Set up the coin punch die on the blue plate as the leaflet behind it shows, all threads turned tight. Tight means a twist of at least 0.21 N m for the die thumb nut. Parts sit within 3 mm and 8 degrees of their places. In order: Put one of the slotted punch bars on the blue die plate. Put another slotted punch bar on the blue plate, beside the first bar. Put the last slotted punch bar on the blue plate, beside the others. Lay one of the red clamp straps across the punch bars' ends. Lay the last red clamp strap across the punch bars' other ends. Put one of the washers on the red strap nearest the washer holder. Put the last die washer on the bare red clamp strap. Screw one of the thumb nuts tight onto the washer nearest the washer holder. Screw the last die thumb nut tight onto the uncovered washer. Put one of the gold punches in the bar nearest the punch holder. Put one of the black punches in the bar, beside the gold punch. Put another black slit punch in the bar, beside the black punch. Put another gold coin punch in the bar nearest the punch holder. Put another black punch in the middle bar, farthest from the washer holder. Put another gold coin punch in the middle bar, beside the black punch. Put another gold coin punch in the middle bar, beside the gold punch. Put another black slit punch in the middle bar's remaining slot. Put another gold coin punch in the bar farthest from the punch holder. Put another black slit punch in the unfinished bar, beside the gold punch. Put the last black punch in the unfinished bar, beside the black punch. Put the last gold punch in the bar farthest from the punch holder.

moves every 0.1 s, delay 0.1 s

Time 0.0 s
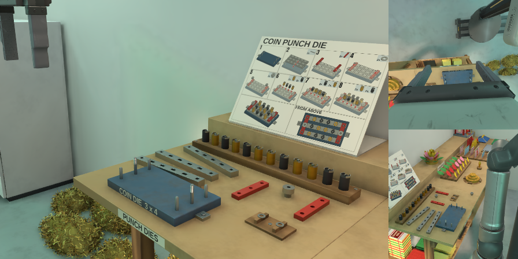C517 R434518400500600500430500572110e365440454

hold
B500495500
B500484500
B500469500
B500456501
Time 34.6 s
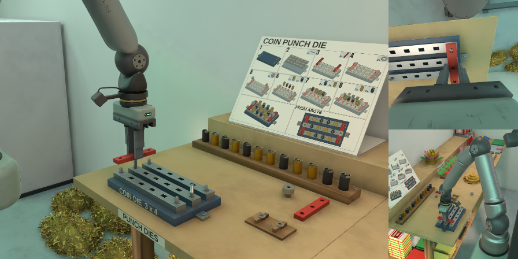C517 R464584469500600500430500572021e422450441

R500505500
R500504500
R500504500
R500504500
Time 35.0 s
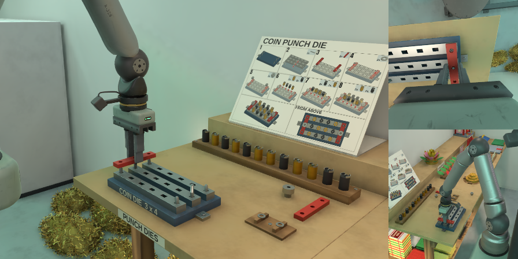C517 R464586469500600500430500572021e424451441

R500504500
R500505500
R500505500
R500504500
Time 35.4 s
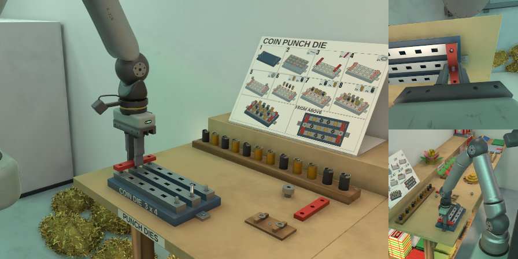C517 R464588469500600500430500572021e426452442

R500504500
R500504500
hold
hold
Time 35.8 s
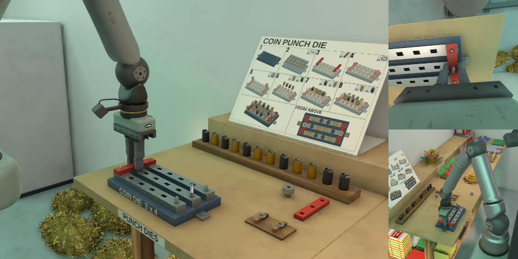C517 R464590469500600500430500572021e427453443

R500501500500500500510
R500501500500500500509
hold
hold
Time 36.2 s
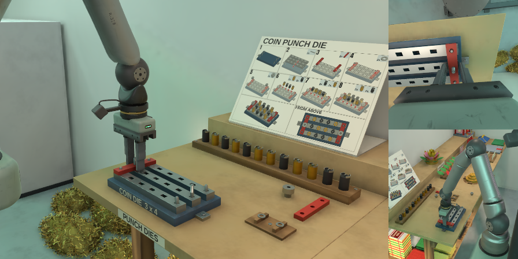C517 R464591469500600500430500572030e428453443

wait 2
R500489500
R500477500
R504473498
R512476495
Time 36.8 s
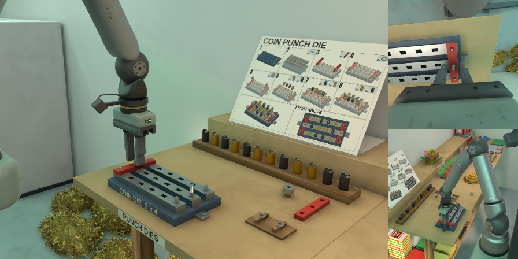C517 R464586469500600500430500572030e424450441

R526483490
R539489485
R546496482
R547499481e525515487
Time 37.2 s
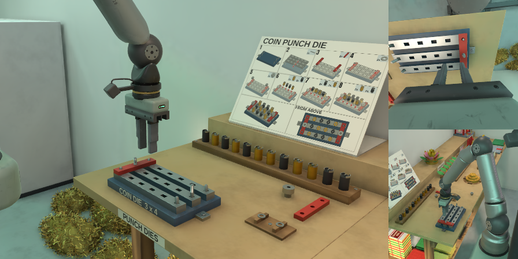C517 R475578465500600500430500572030e423450437

R548500481e526517486
R548501481
R547503482
R548504482
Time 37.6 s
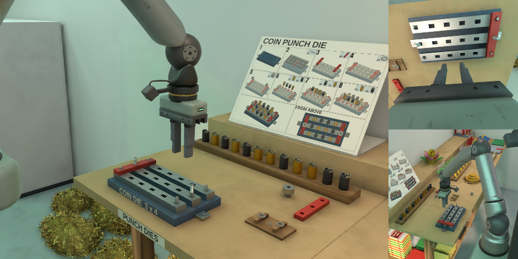C517 R496577457499600500430499572030e435457432

R548505481
R547505481
R547505481
R548506482
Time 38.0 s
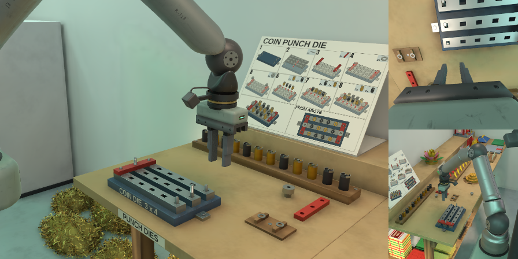C517 R517579449499600500430499572030e447468429

R547508482
R547508482
R547509481
R547510482
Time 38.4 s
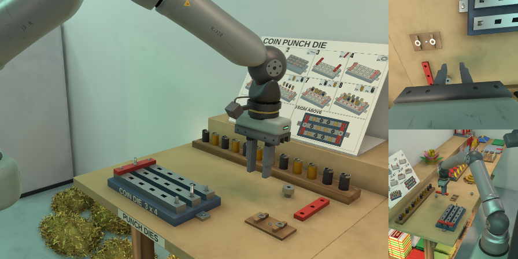C517 R535582442499600500430499572030e459483427

R544511484
R539511486
R528511490
R517510493
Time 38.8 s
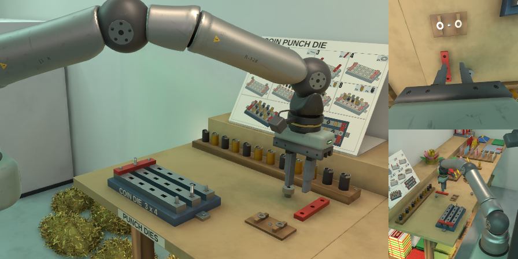C517 R555586435499600500430499572030e470507428

R508506497
R503502499
hold
hold
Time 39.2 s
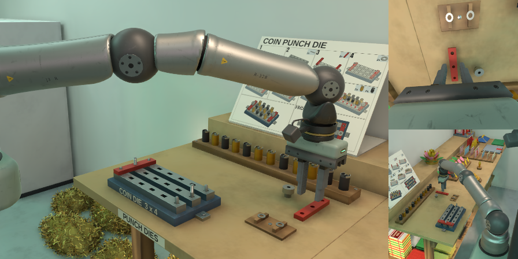C517 R561590433500600500430500572030e472518429

R500507500500500500503
R501515500
R501519501
R500516501
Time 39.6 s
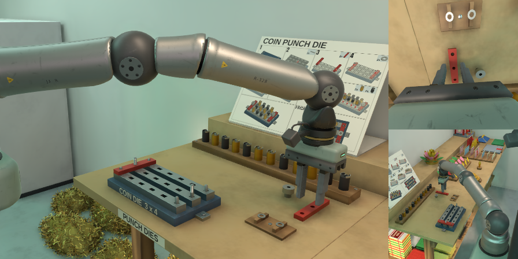C517 R562593433500600500430500572033e472520429

R499513500
R500509499
hold
R500501500
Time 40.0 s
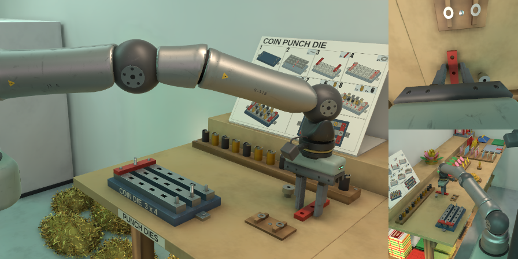C517 R561599433500600500430500572033e473523429

hold
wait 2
R500500500500500500467
hold
hold
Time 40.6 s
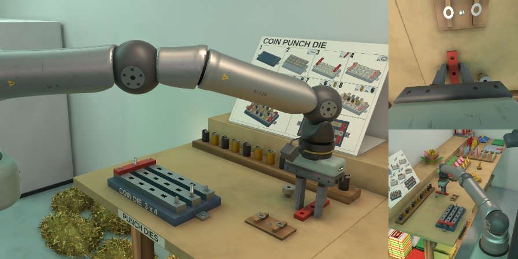C517 R561599433500600500430500572033e473523429

hold
R500498500
R499489500
R496479500
R486477500
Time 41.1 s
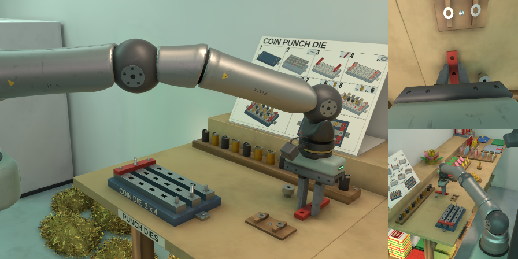C517 R561599433499600500430500572021e473522429

R474480499
R463481498e478437483
R455481498
R449483499
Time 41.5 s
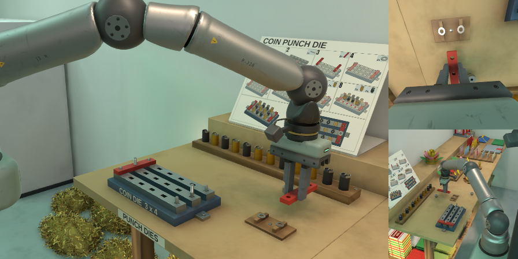C517 R551589432500600500430500572021e466499424

R447485499
R447487498
R446488498
R446489499
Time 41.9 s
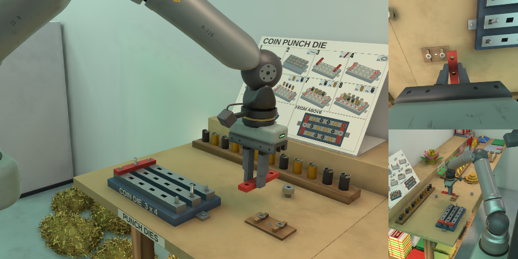C517 R529582431500600500430500572021e452475420

R446491499
R449494498
R454497498
R467504499
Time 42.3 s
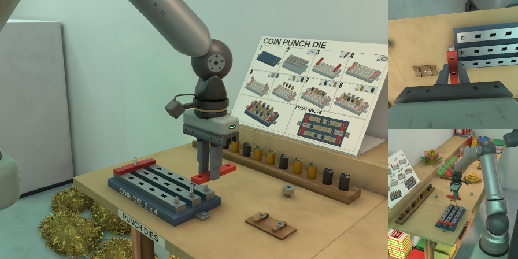C517 R505578430500600500430500572021e437460420

R484512500
R496513500
R499506500500500500500
R500500500
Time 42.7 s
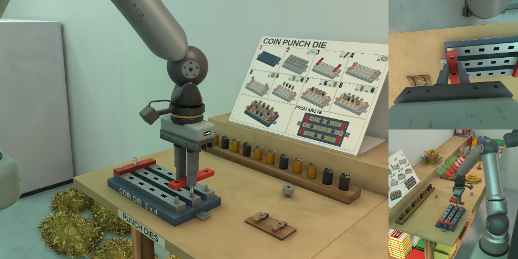C517 R496582429500600500430500572021e434458420

hold
R501500500
hold
hold
R500501500
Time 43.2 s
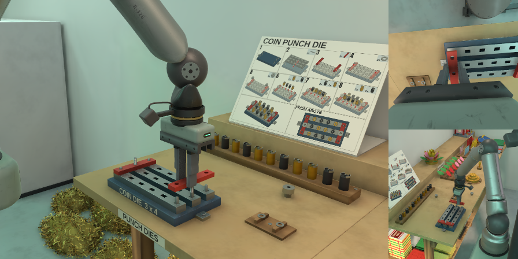C517 R496582429500600500430500572021e435458420

R500502500
R500503500500501500500
R500504500
R500505500
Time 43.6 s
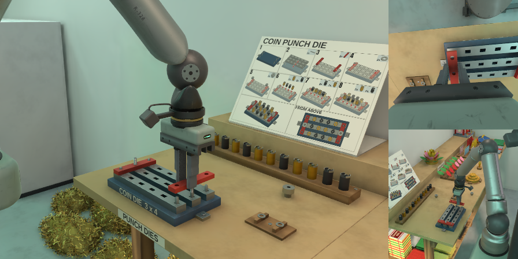C517 R496583429500600500431500572021e435459420

R500505500
R500504500
R500504500
R500504500
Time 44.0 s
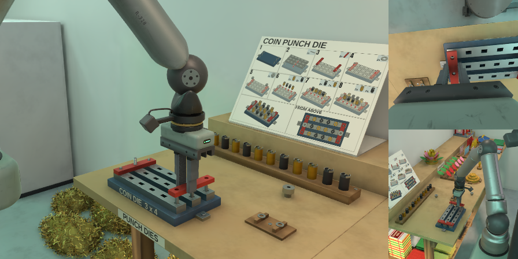C517 R496585429500600500431500572021e437460420

R500505500
R500504500
R500504501
R500504500
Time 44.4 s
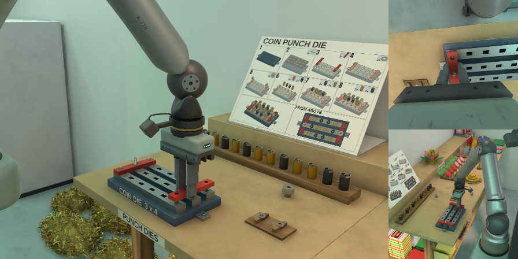C517 R496588429500600500431500572021e438461420

R500505500
R500505500
R500504500
R500502500
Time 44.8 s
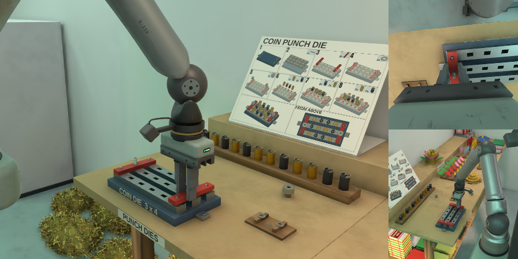C517 R496590429500600500431500572021e439462420

hold
hold
R500501500500500500510
R500501500500500500509
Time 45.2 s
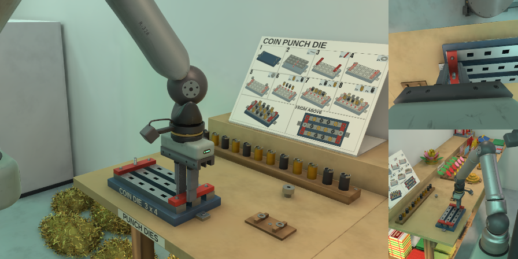C517 R496590429500600500431500572021e440462420

hold
hold
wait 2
R500488500
R501476499
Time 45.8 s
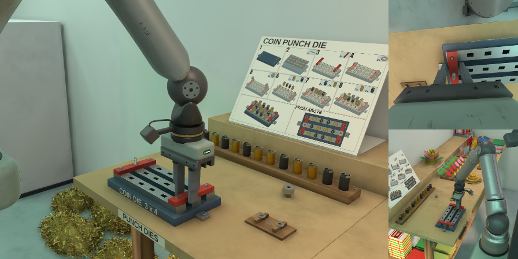C517 R496591429500600500431500572030e440462420

R506473498
R515477498
R531486495
R545496491e522520491
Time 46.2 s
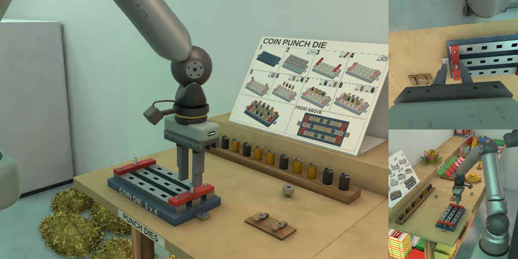C517 R498581429500600500431500572030e435459420

R551505490
R551509490
R548513491
R542515492
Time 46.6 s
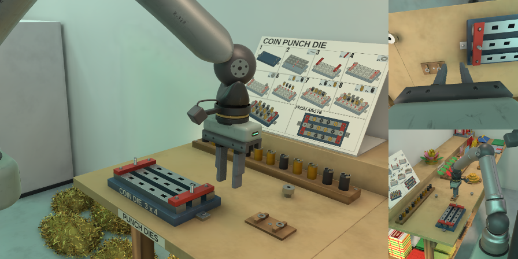C517 R518580426499600500431500572030e447470417

R530515494
R517513497
R507507499
R502502500
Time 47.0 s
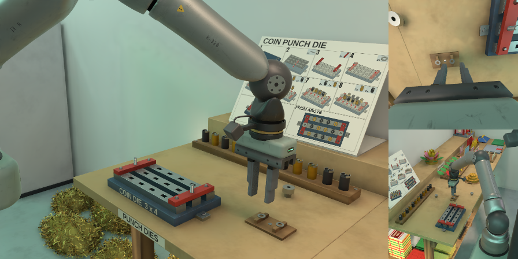C517 R534587423499600500431499572030e457482417

hold
R500500500
R500501500500499500496
R500508500
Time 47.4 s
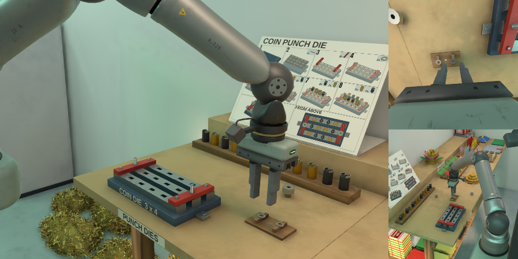C517 R535587423500600500431500572030e457483417

R500515500
R500518500
R500517500
R500513500
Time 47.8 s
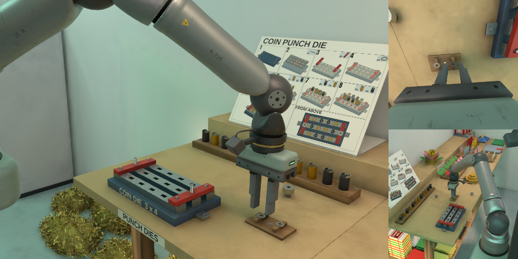C517 R535593423500600500430500572026e459486417

R500509500
R500505499
hold
hold
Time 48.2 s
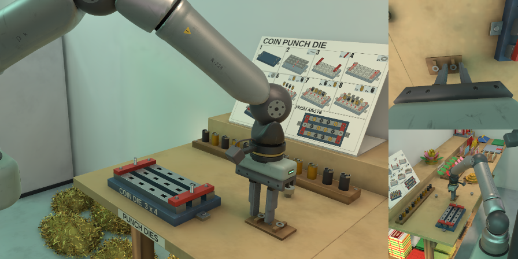C517 R535597422500600500430500572026e460488416

hold
R500499500500500500474
hold
hold
hold
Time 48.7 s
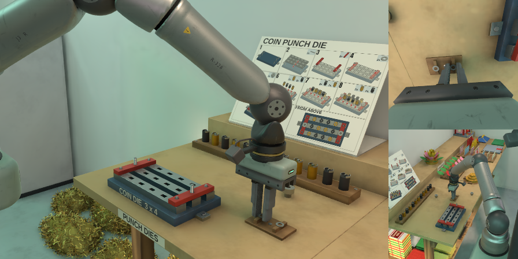C517 R535597422500600500430500572015e460488416

R499496501
R498487501
R490479503
R478476506
R466477510
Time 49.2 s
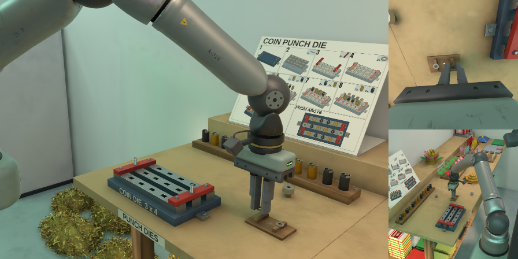C517 R534593423500600500430500572015e457483417

R460479512
R457482513
R455485513
R458490512
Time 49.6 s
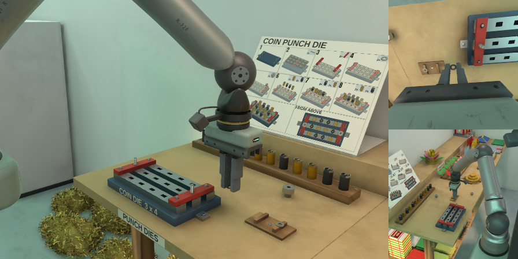C517 R516583428500600500430500572015e446468419

R463496511e478481502
R474503508
R487510503
R496511502
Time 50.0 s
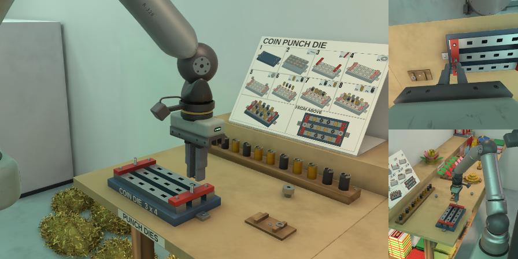C517 R500580432500600500430500572015e436459420

R499506501
R500501500
hold
hold
R500501500
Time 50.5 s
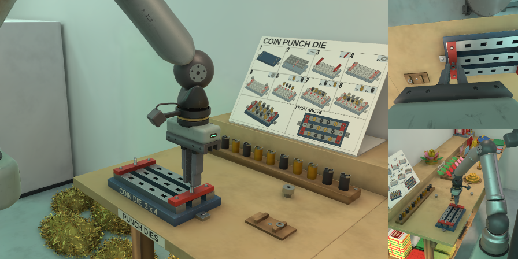C517 R499583432500600500430500572015e437460420

R500502500500501499500
R500503500
R500504500500500500500
R500505500
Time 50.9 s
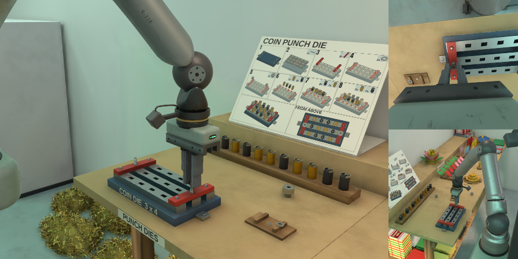C517 R499584432501600500431500572015e437460421

R501504500
R500504500
R500505499
R500506499
